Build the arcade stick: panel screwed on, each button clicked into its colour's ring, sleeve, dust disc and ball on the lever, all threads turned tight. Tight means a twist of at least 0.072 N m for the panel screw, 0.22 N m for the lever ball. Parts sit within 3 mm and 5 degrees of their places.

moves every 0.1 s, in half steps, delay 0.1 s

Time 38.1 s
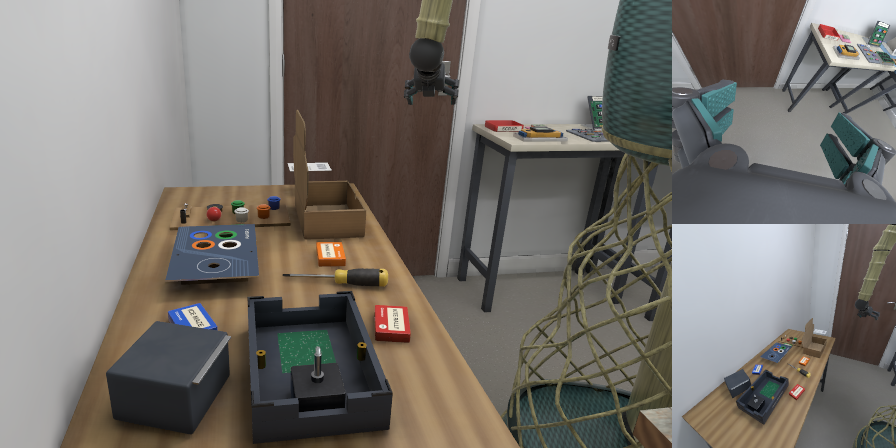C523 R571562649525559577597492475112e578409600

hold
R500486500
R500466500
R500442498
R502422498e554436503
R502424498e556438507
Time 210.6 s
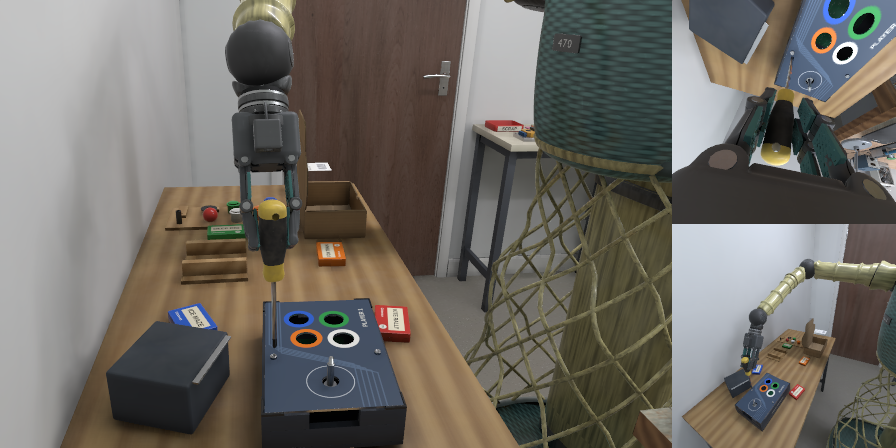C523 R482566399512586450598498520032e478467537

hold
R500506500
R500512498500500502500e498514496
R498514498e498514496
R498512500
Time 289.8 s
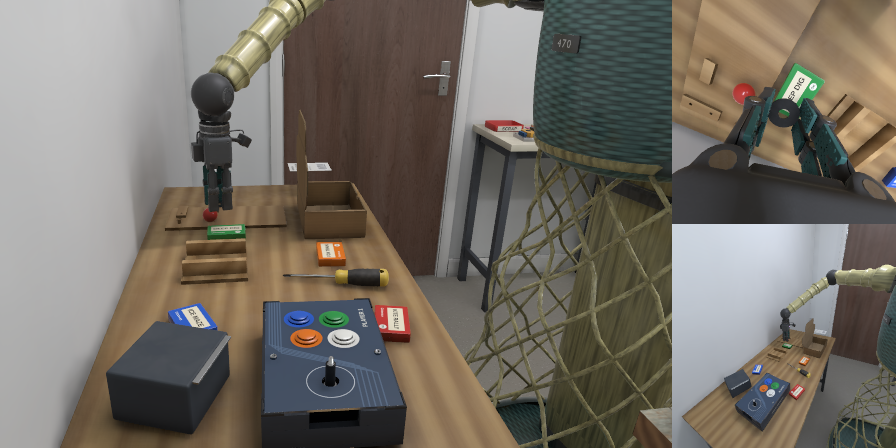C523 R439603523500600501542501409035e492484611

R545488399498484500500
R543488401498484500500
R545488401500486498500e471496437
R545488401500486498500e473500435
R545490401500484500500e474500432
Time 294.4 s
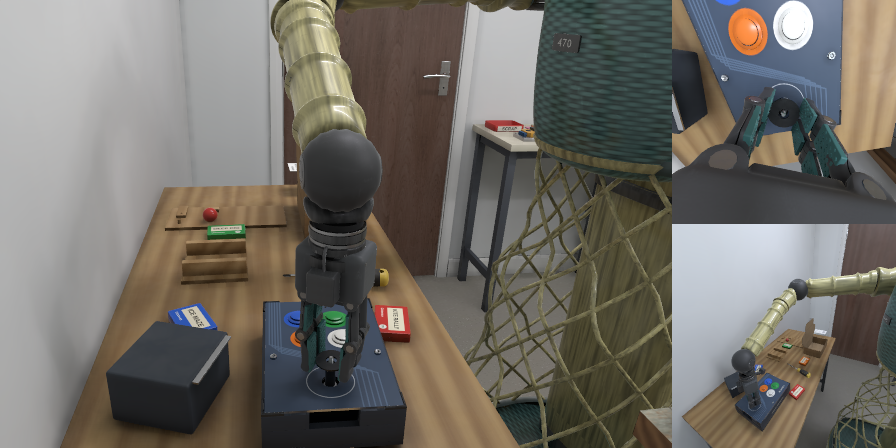C523 R502599384500600500593500464035e490494493

R500510502e500510504
Re500506502
hold
hold
hold
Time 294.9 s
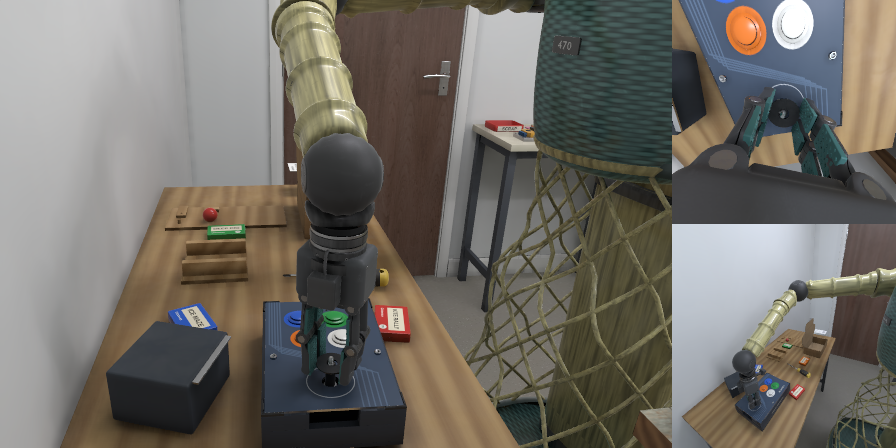C523 R502600384499600500593500464035e490494494

R500508500
R500506498
R502506498
R502506500
R502506502
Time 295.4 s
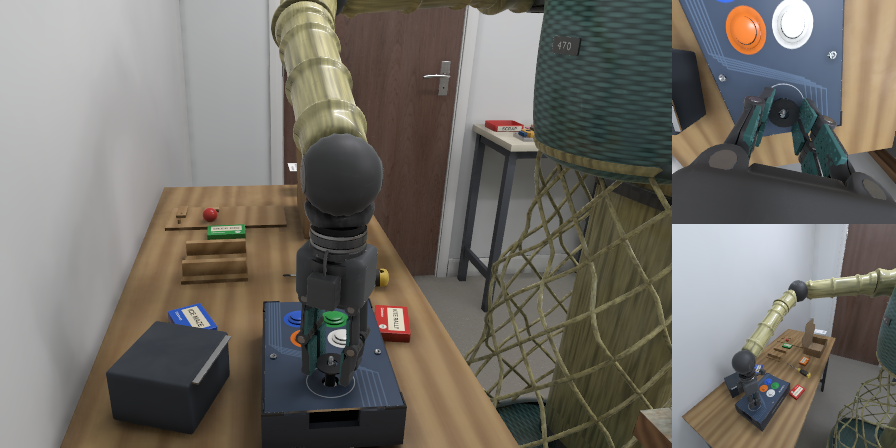C523 R502600384500600500593500464035e490494493

R502506504
R500506504
R498506504
R496506502
hold
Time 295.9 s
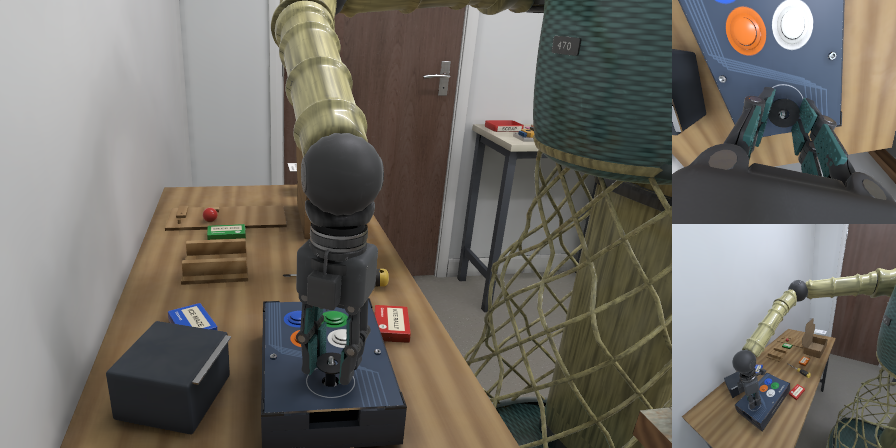C523 R502600384500600500593500464035e490494494

R498506500
R498506498
R500506498
R502506498
R502508500
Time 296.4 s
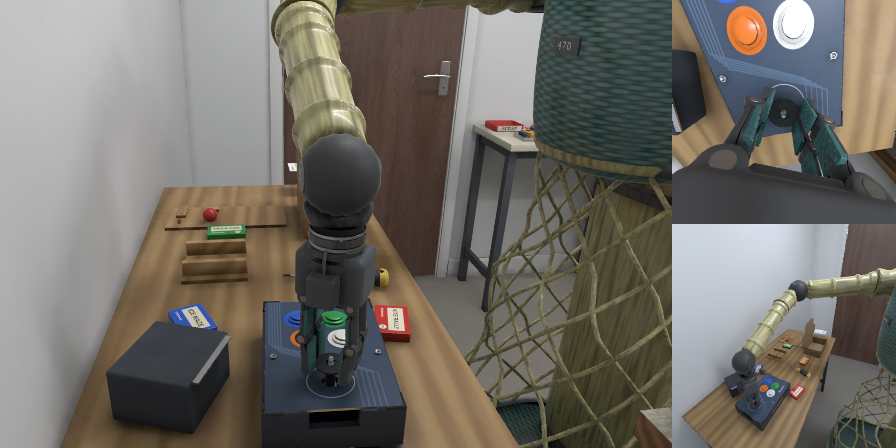C523 R502600384500600500593500464035e490494493

R500510502
hold
hold
R504508500
R506506501
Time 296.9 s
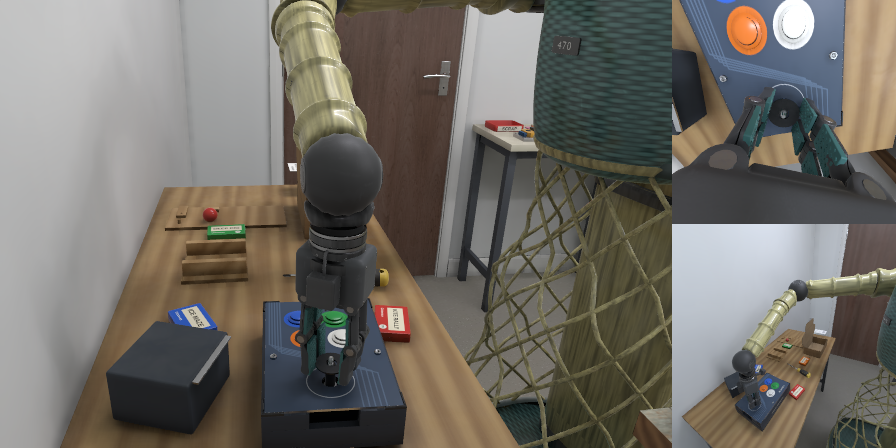C523 R502600384499600500593501464035e490494493

R504506502
R502506504
R500506504
R498506504
R496506502
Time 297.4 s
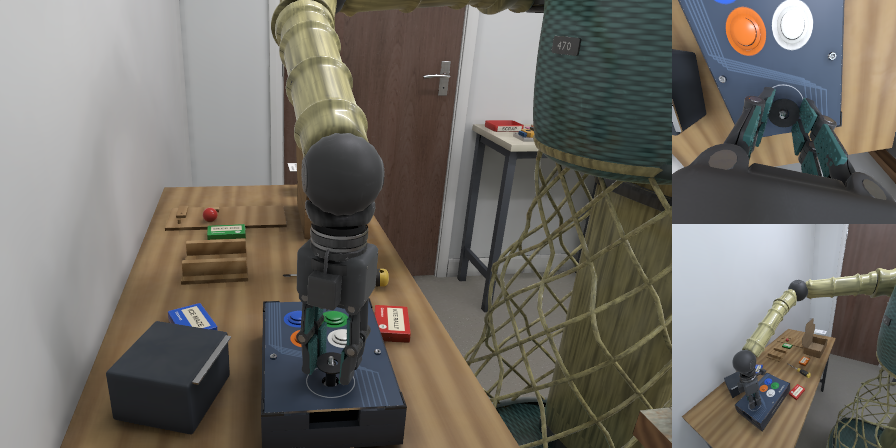C523 R502600384499600500593500464035e490494494

hold
R496506498
R498506496
R500504496
R504504496
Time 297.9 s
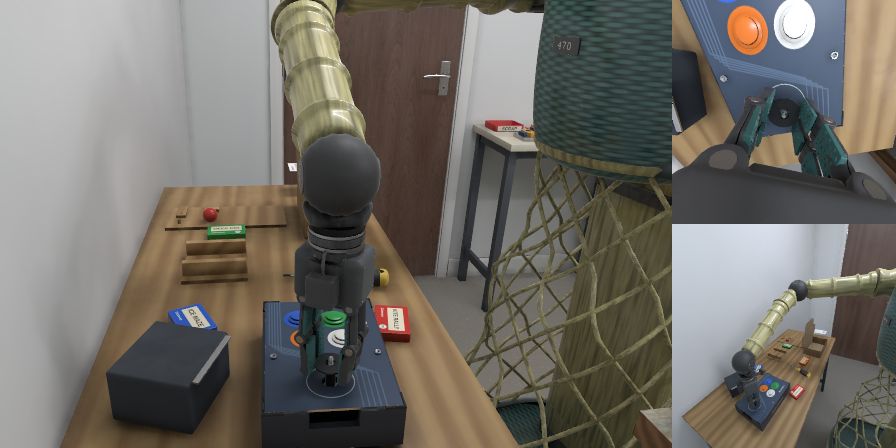C523 R502600384500600500593500464035e490494493

R504504498
R506506501
R502508502
R500510502
hold
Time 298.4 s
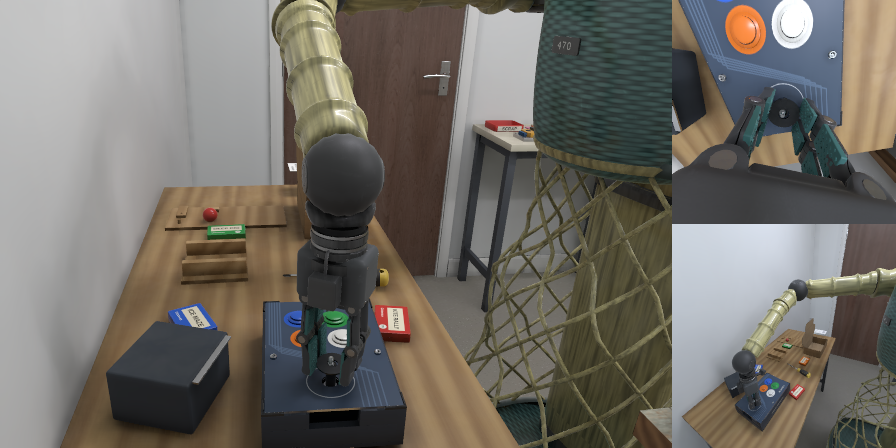C523 R502600384499600500593501464035e490493493

R500510502
hold
hold
hold
R502508500
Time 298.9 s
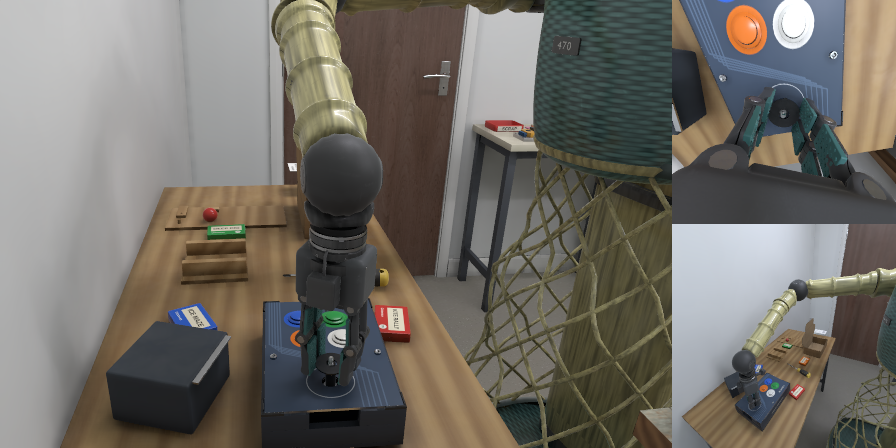C523 R502600384499600500593501464035e490493493

R504506498
R504506500
R504506504
R502506504
R500506504
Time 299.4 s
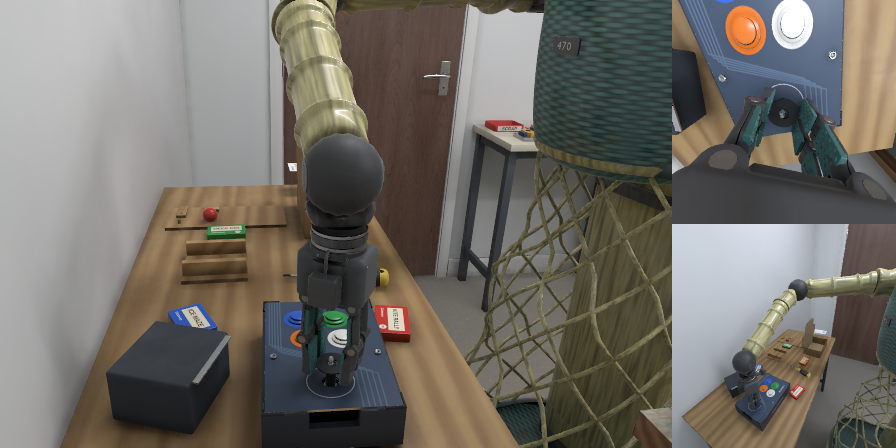C523 R502600384499600500593501464035e490493493

R498506504
hold
R498506502
R496506500
R498506498
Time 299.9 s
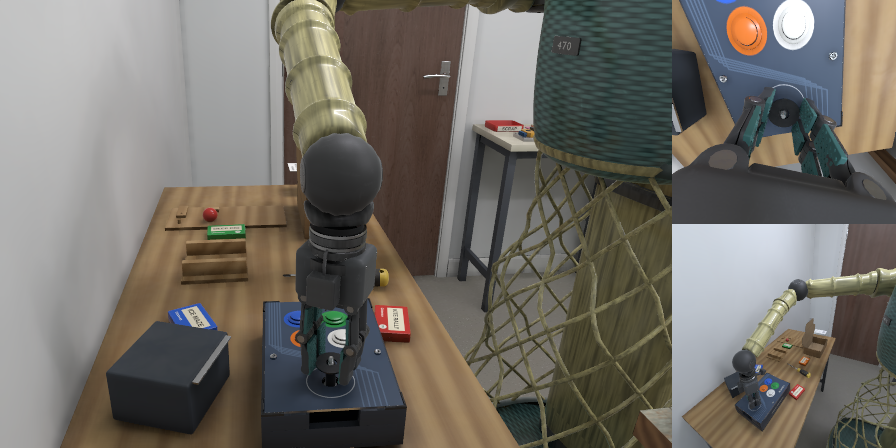C523 R502600384500600500593500464035e490493493

R500506496
R504502496e502508500
hold
R502500500
R502506502
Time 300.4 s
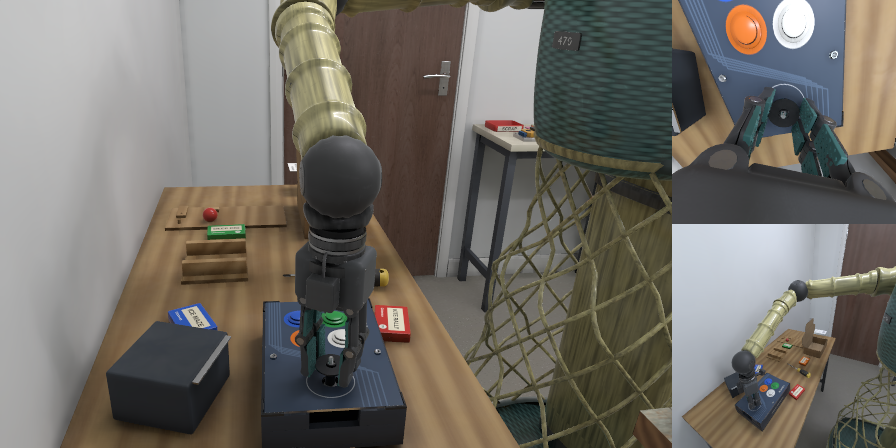C523 R502601384500600500593500464035e490494493

hold
hold
hold
R500510500
R500520500
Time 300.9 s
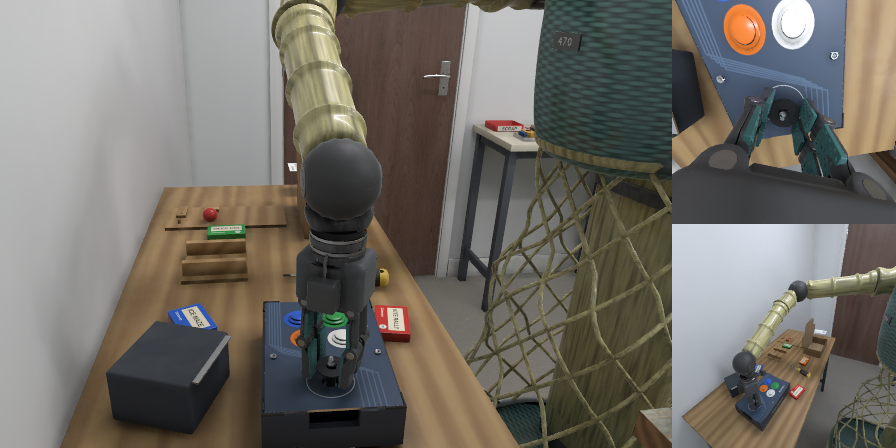C523 R502602384500600500593500464035e490495493

R500520500
R500512500500500500513
R500506500
hold
hold
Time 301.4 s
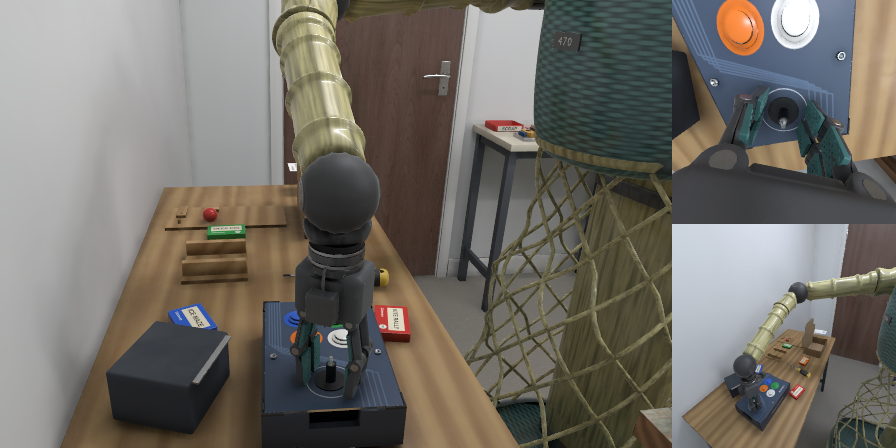C523 R502605384500600500593500464048e491497492

R500496500
R500474500e496486506
R500448504500498500500e491470513
R487436529500494500503e481460536
R473442560500490500500e470456564
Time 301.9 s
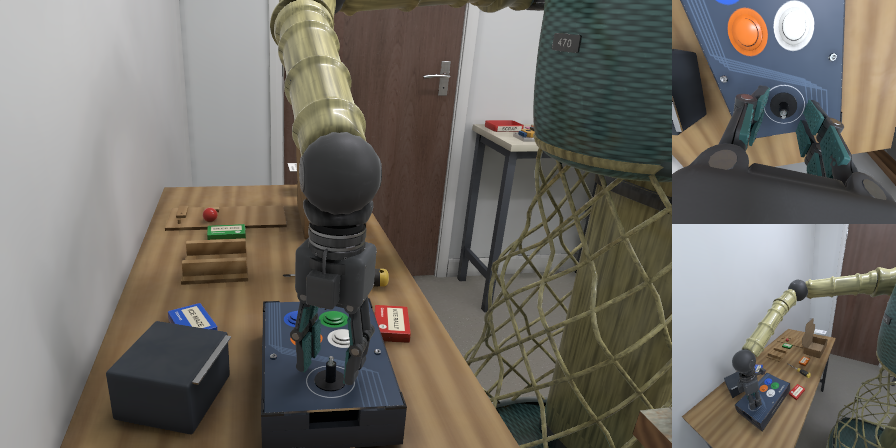C523 R501596386500600500594500466048e488491496

R461460581500488500500e467462581
R456478593500486498500e468474590
R454488596500484498500e470478596
R455498599502484498500e474488594
R455498599502484500500e480492595
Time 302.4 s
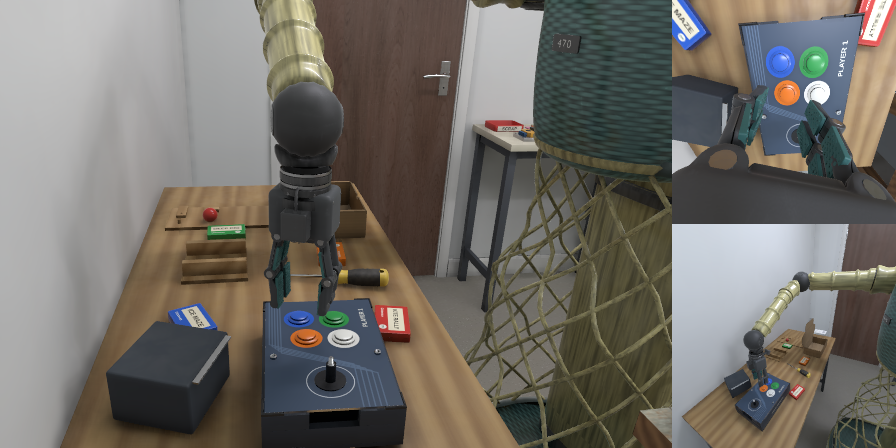C523 R489590410500600500598500479051e480484520

R456498597502484500500
R456500597500484498500e488490589
R456500597500486498500e492490594
R456502597502486500500e496490594
R456498597502484500500e498492588
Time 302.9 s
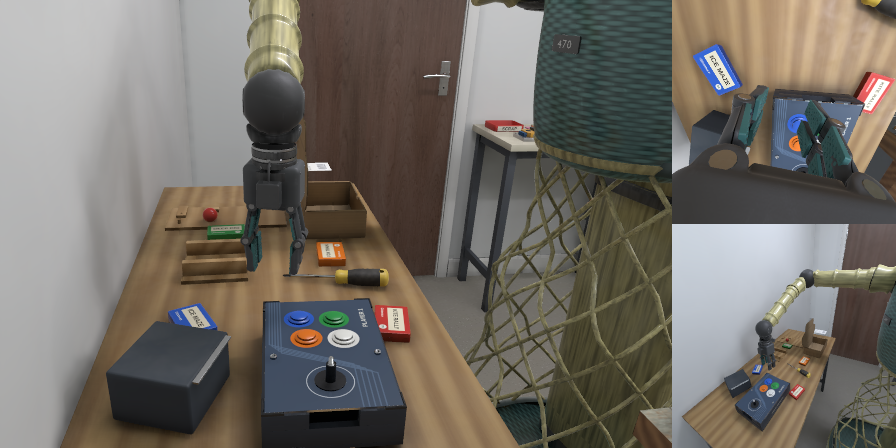C523 R477590436500600499600500493051e477481545

R456498597502484500500e502490591
R454500596500486500500e506490589
R458504597500486500500e509498585
R454498594502484500500e511496583
R454498594502484500500e513494577
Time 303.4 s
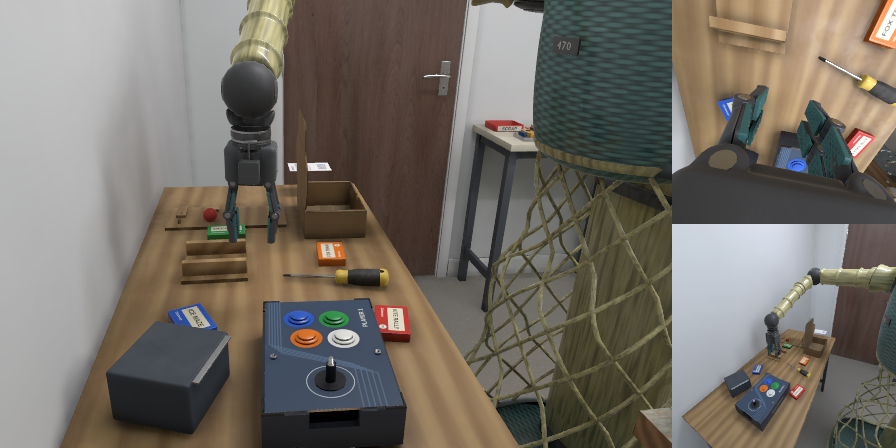C523 R464589463500600500600500508051e478479570

R458502595500484500500e517496580
R456498595500486500500e519496578
R456498597502486500500e522498576
R456500597502484500500e524500574
R456500597500484500500e526500572
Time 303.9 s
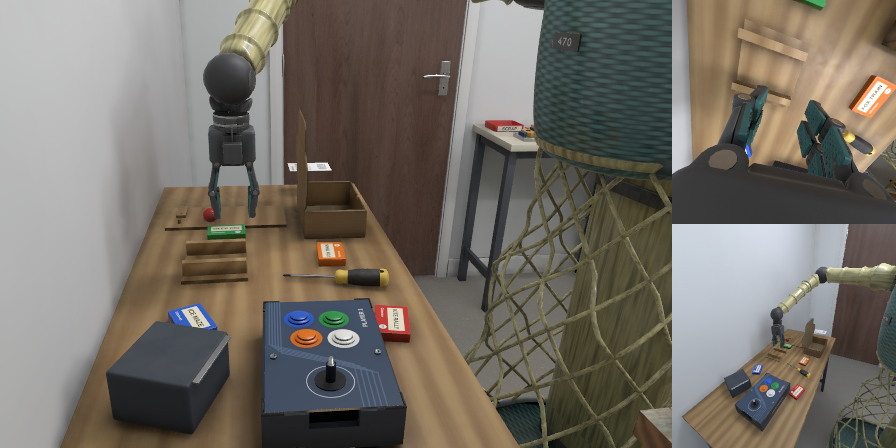C523 R452590489500600500597500523051e484478591

R456498595500486500500e526498566
R456500595500486500500e527502563
R456502597502484500500e527502559
R456502597502484500500e527498555
R458510595500484500500e528510553
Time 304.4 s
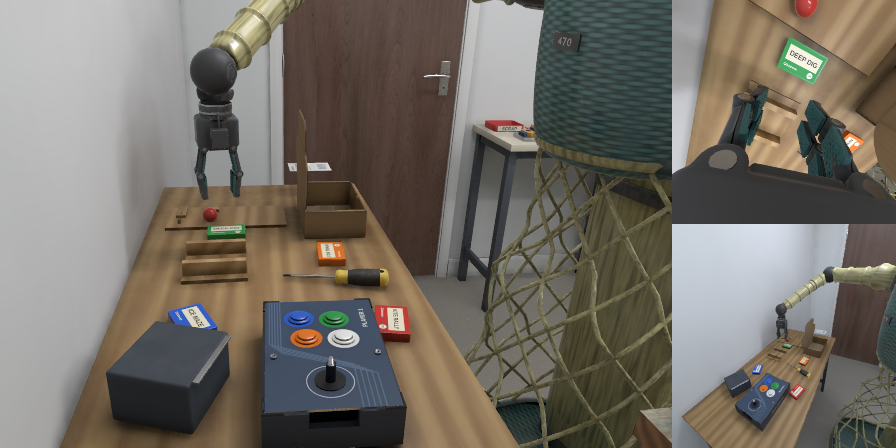C523 R439590515500600500593500537051e491478609

R456516591500486500500e524510544
R460534587502486500500e519518534
R465546577502486500500
R475550560500490500500
R484544543500494502500
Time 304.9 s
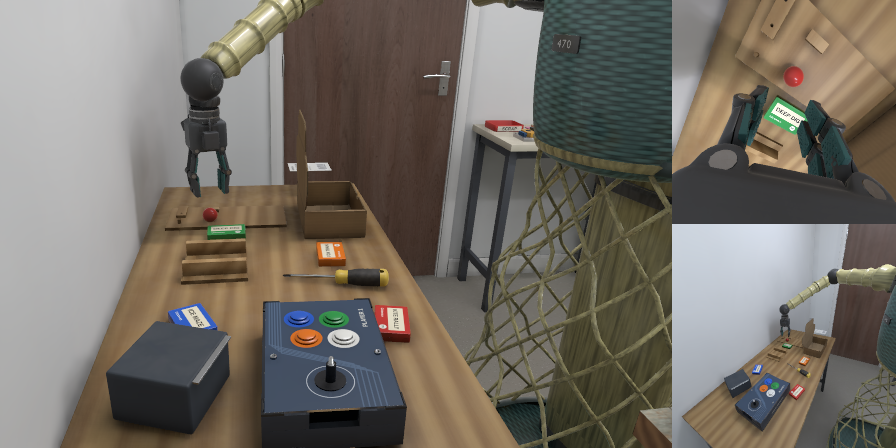C523 R429600536501600500588500548051e496483617

R491540533
R496536526
R499520514
R500506504
hold
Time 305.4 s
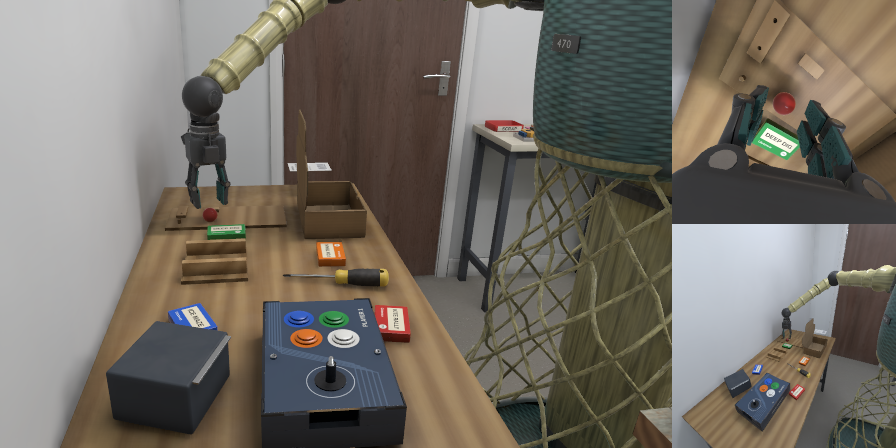C523 R427607542500600500587500549051e496486618

hold
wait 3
R500498496
hold
hold
hold
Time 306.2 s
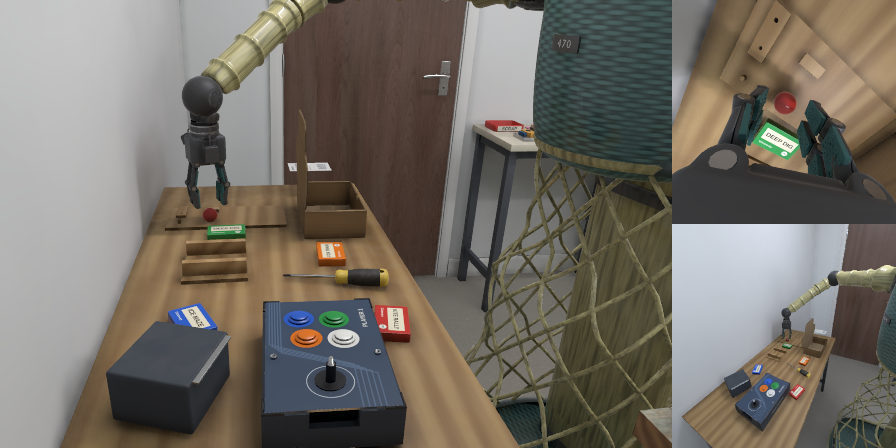C523 R427607542500600500587500549051e496486618

R502516500500500500495
R504532500e497520494
R504536500e497524494
R502532500
R502526500
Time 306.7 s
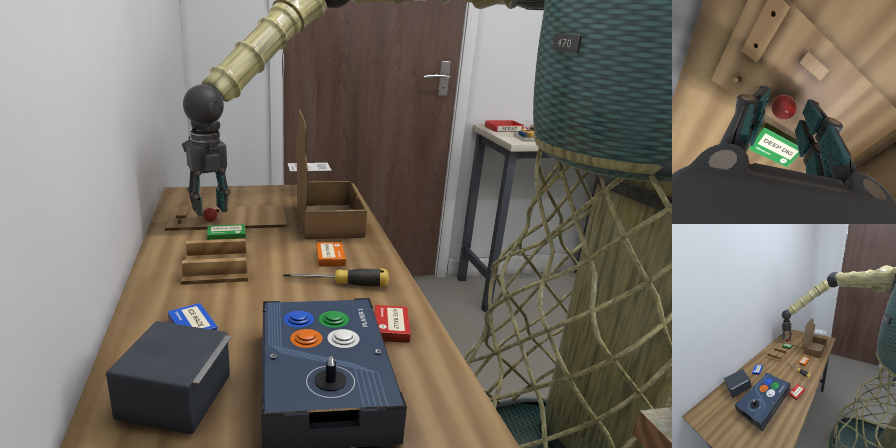C523 R428613542500600500587500549046e495489616

R502520498
R500512498
hold
hold
R502498500500500500481
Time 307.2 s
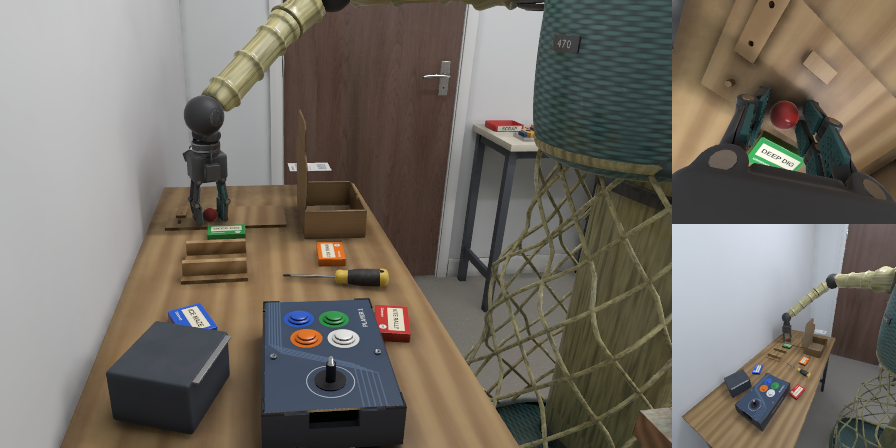C523 R428617542500600500587500549046e495491615

hold
hold
hold
hold
hold
R503478494500498500500
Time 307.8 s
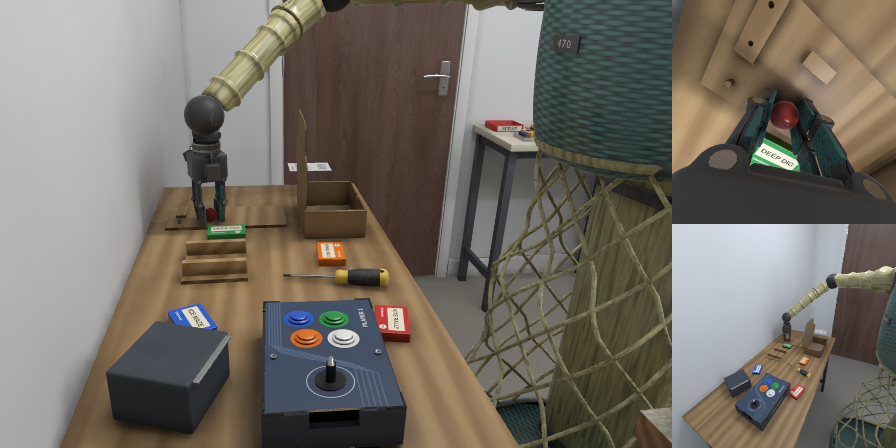C523 R428617542500600500587500549031e495491615

R507460487500494500500
R520460460500482500500e498484498
R534474431500468500500e486494477
R540482409502460500500e479492464
R543484399500456500500e474492454
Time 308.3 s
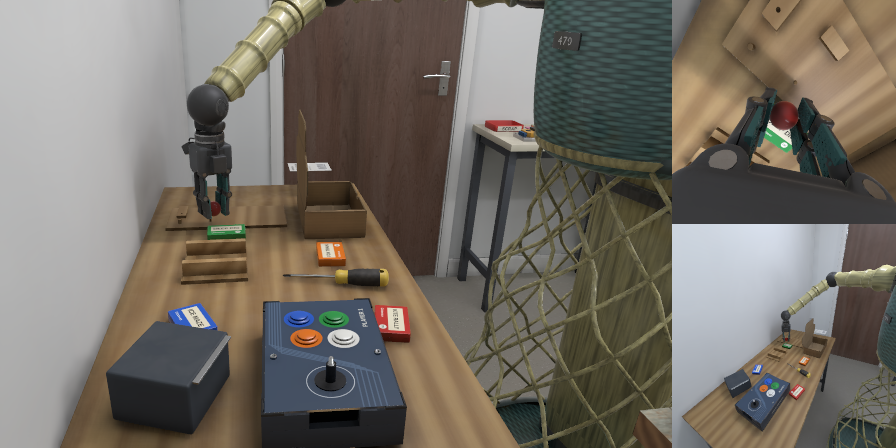C523 R434609529499600500575501566031e493487612

R547486400500456498500e474496452
R545478399500456500500e476492452
R547484402500456500500e475496446
R545482401500456500500e473490439
R545486401500456498500e475496438
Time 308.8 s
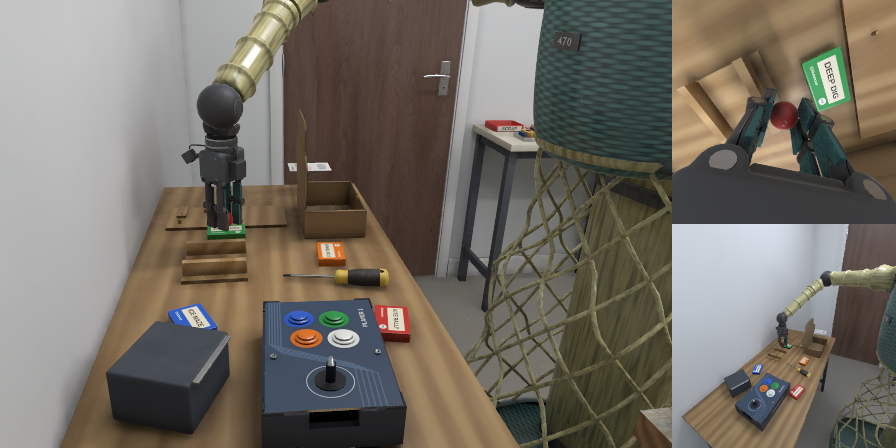C523 R446605502499600500542500591031e486485597

R547484402500454498500e475492436
R545480399498454500500e476492430
R545482399500456500500e478496428
R545482399500456500500e480496426
R545484401500456500500e482496424
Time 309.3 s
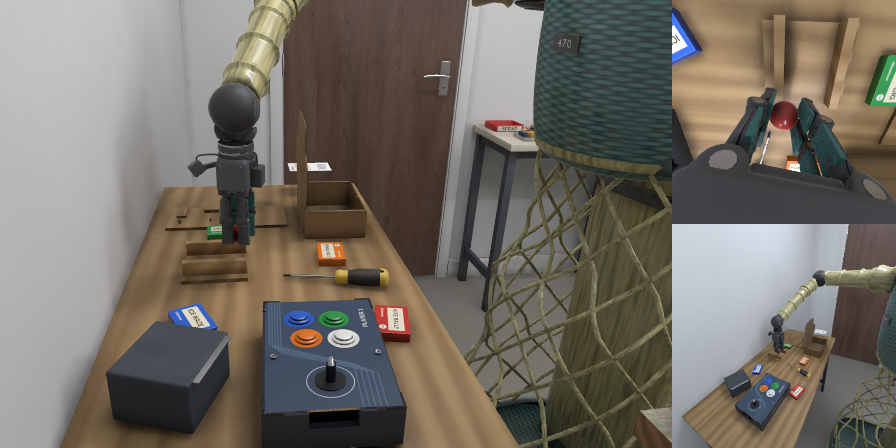C523 R459601476500600500500500600031e480483578

R547484402498456500500e485498422
R547484402498456500500e487498419
R545482401500456500500e489494413
R545484401500456500500e491500415
R545482401500456500500
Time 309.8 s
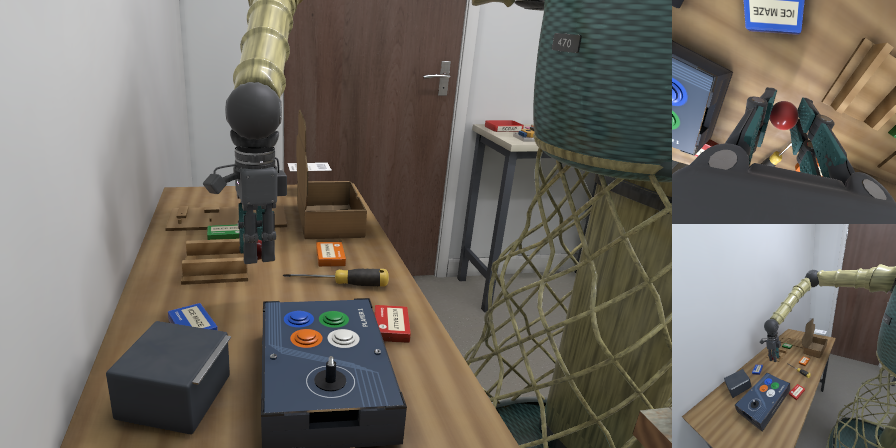C523 R471596449500600500460500592031e477483555

R545482401500456500500e498500411
R547486402500454500500
R545484401498456500500e505500414
R545482401498456500500e507506412
R545484401500456500500e511508415
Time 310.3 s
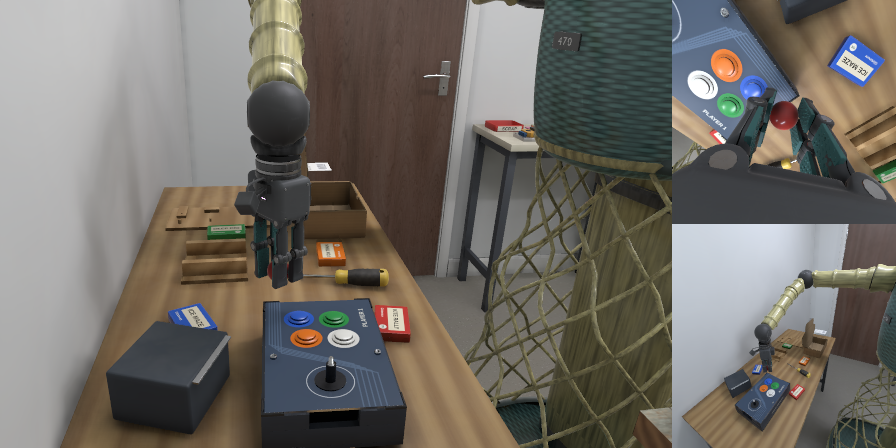C523 R484592423500600500426500567031e478483531

R545482401500456500500e516504411
R547486402500456500500e520502407
R545482401500454500500e522504410
R545482401500456500500e526506410
R542490409498460500500e527510418
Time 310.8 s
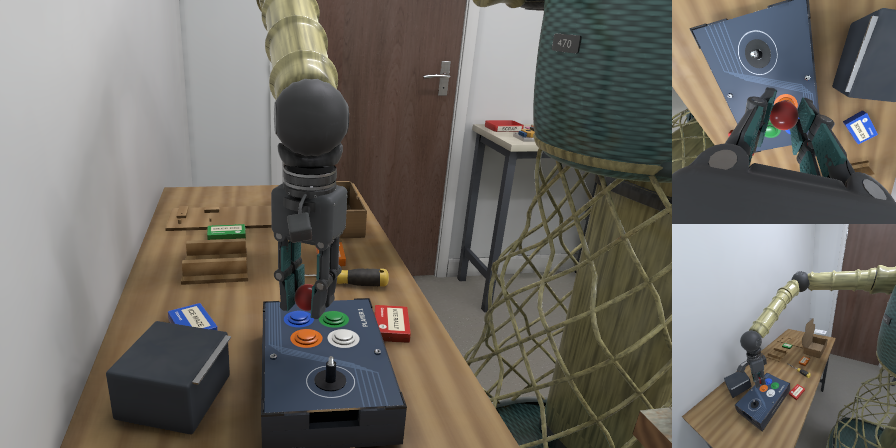C523 R496588396500600501405500531031e484484506

R537498419498464500500e528516426
R525516446498474500500e520524450
R512530473498486502500e513524471
R505526492
hold
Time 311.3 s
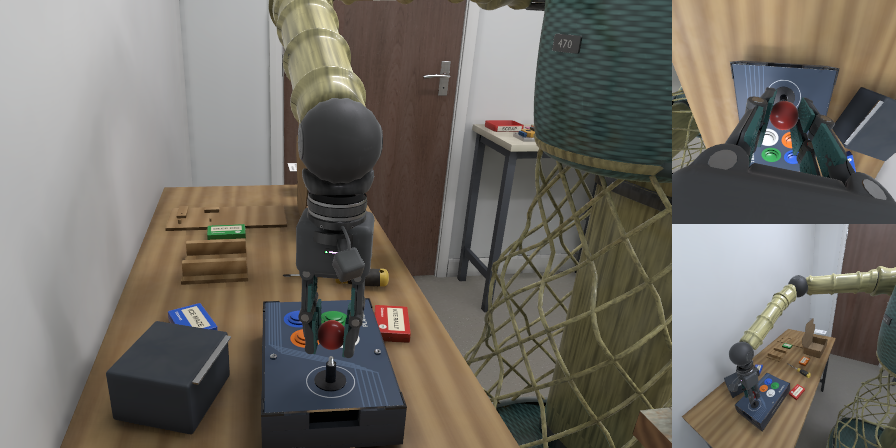C523 R502592383500600500401500511031e489489494

hold
hold
R500500500
hold
hold
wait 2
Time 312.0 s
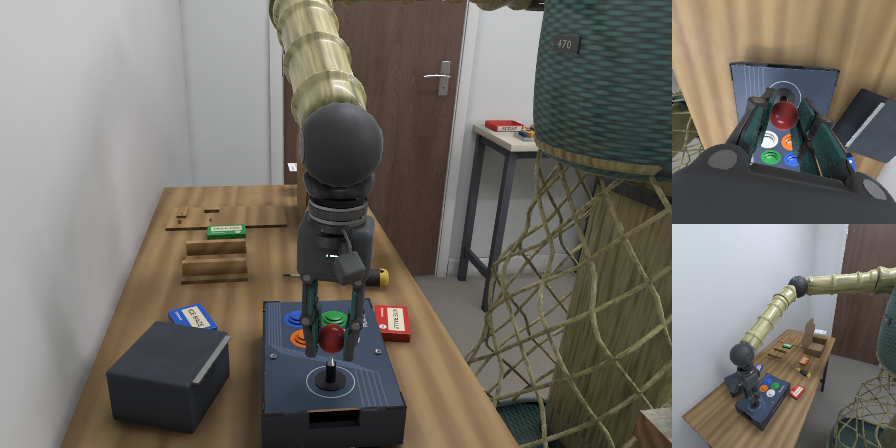C523 R502592383500600500401500511031e489489494

R500500502
hold
hold
hold
R502506500
R502514500
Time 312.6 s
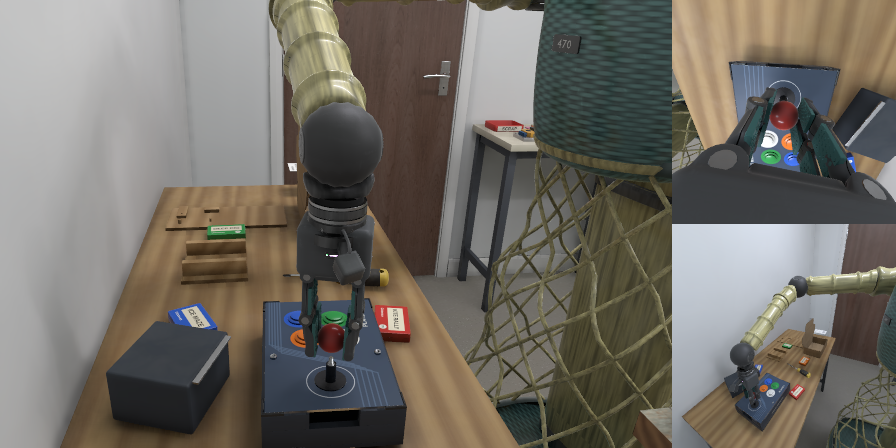C523 R502592384500600500401500511031e489489495

R502514500
R500510500
R500508500
R500508500
hold
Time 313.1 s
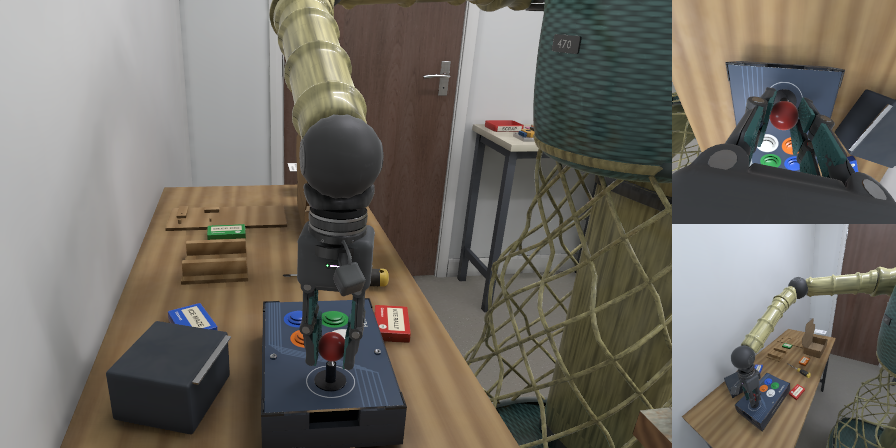C523 R502595384500600500401500511031e489490494

hold
hold
hold
R502502500
R502504500500506500500
R500504500500542500500e500506500
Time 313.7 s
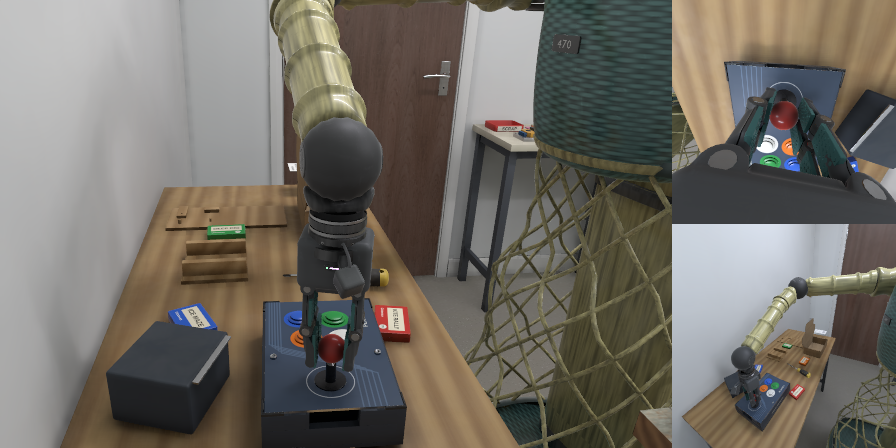C523 R502596384500600500401500513031e489491494

R500502498500580500500
R500500498500600500500e502496496
R500500500500602500500e500502502
R500500500498602500500
R500500500498602500500e500494498
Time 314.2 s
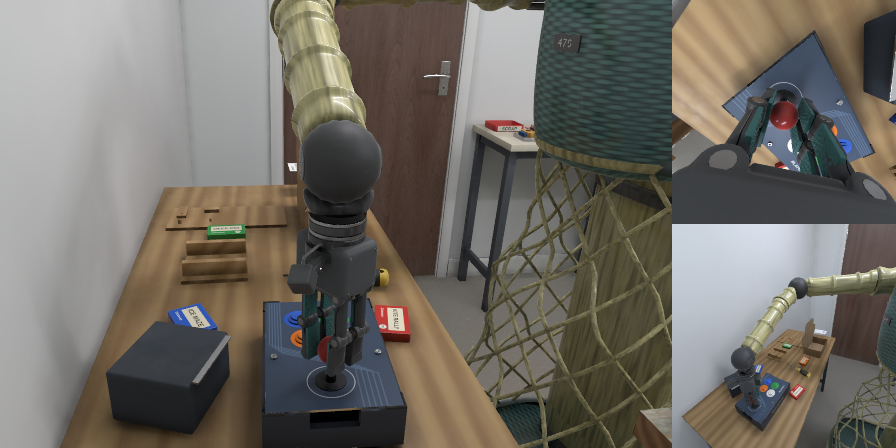C523 R502596384500600500445500583031e489490494

R500500500500604500500e500500500
R500500500500602500500
R500500500498602500500e500494498
R500500500500602500500e500498502
R500500500498602502500
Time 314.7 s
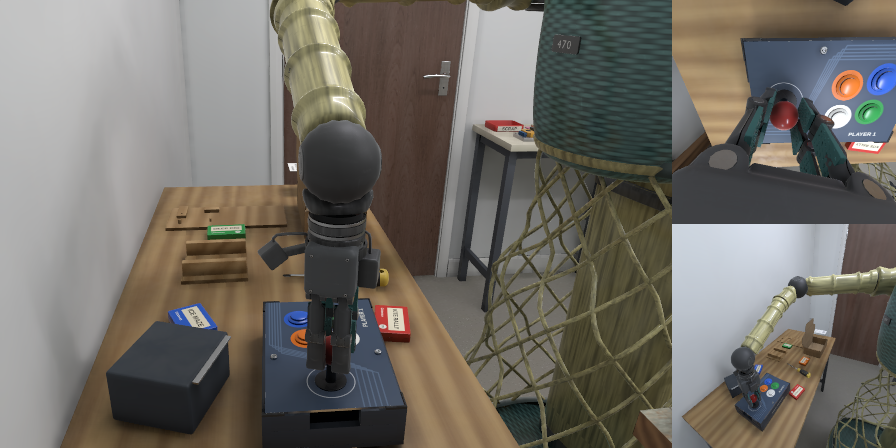C523 R502596384500600500537500593031e490489493

R500500502498602502500e500492498
R500500500500604500500e500496498
R500500500500604500500e502496498
R502500502498602502500e500496496
R502500502498602500500
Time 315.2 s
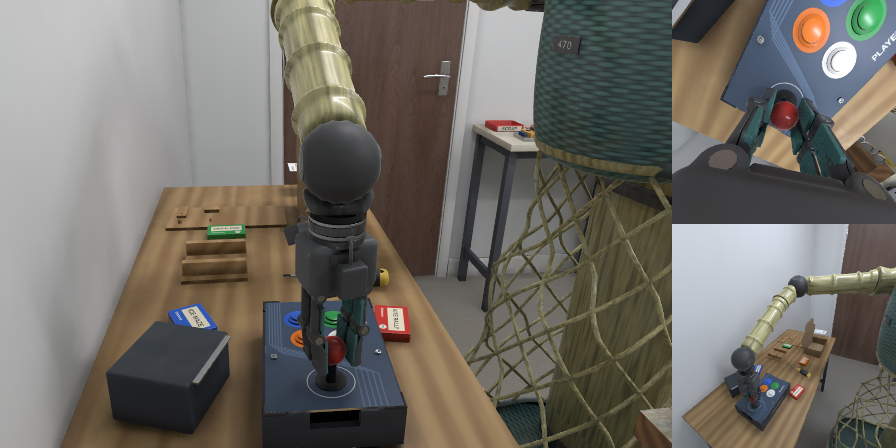C523 R502596384500600500597500524031e490488492

R502498502500602500500e500494500
R502498500500602500500
R502498500500602500500e503490494
R502498500500602500500e503492492
R502498500500602500500e500492496
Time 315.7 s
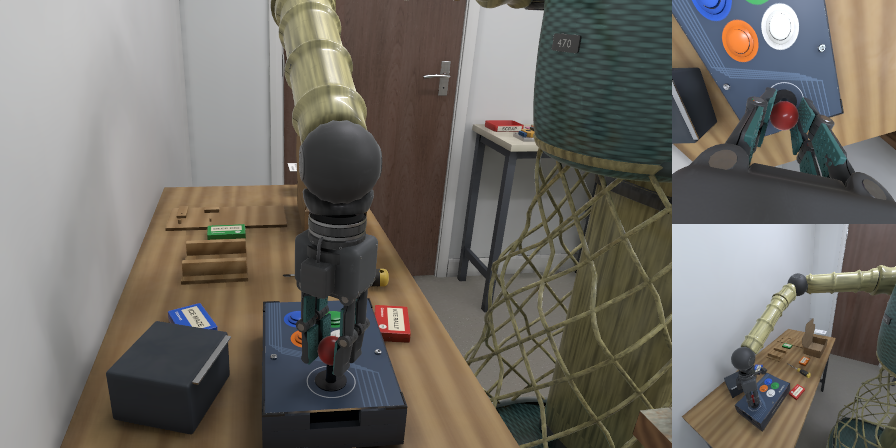C523 R502596384500600500575500434031e490485491

R502498500500602500500e502492496
R502498500500602500500e503492492
R502498500500602500500e501490494
R502498500498602500500
R502498500500602502500e502488496
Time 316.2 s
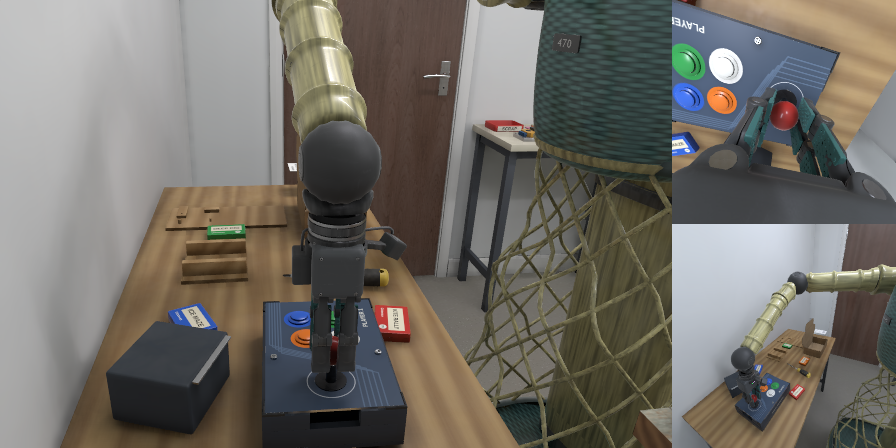C523 R502596384500600500490500400031e491483490

R502498500500604502500
R502498500498604500500e503488494
R500498500498602500500
R500498500498576500500e503488494
R500498500500534500500
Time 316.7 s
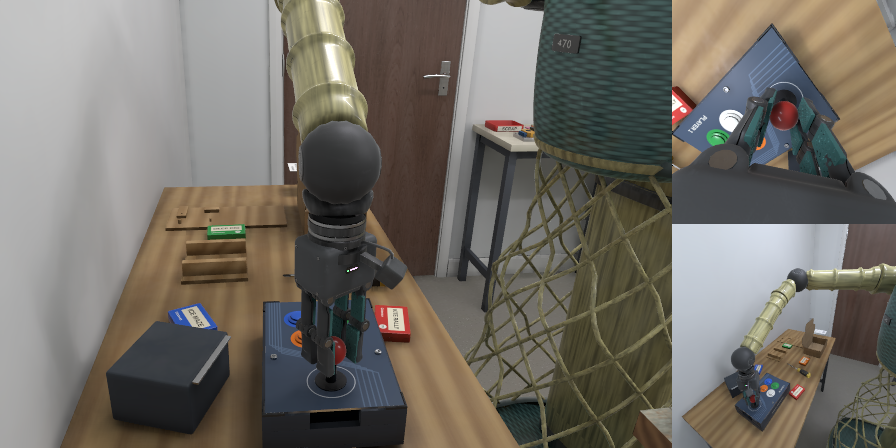C523 R502596384500600500417500445031e492479488

hold
hold
R502498498500500502510
R502498498500500502509
R500498500500500500500
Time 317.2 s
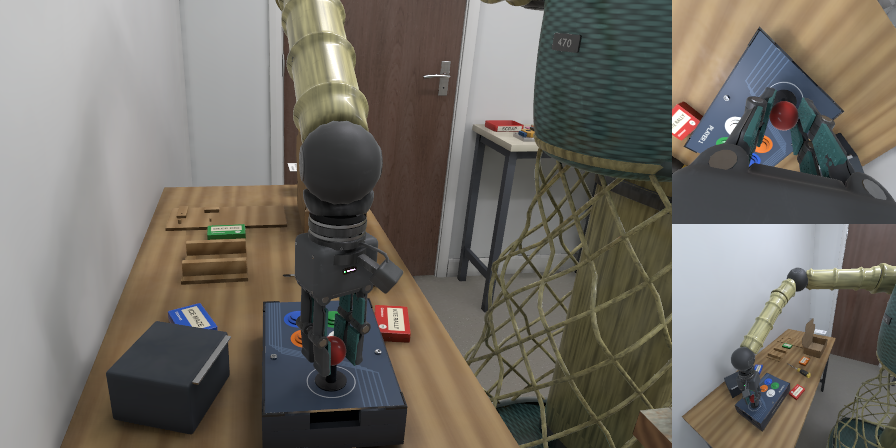C523 R502596384500600500415500448041e492479488

hold
R500500500500490500500
R502500500500452500500e498510504
R502500500500414500500e495516508
R500500502500398500500e493520511
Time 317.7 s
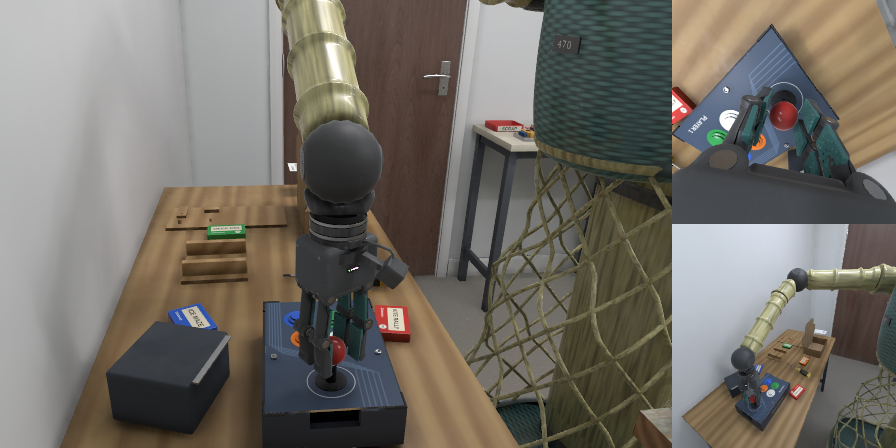C523 R502596384500600500437500422040e492481489

R498498502500396500500
R500502500502396500500e497512506
R500500498502394500500
R500500500500394500500e496512506
R500500502500396500500
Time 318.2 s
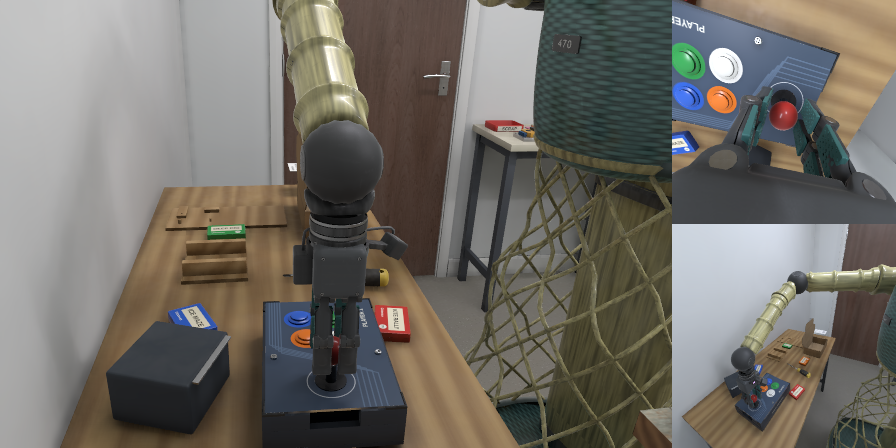C523 R502596384500600500529500404040e491484490

R500500502502396500500
R500498498502394500500e496516504
R502500498502394498500
R500502500500396498500
R498498500500396500500e497512506
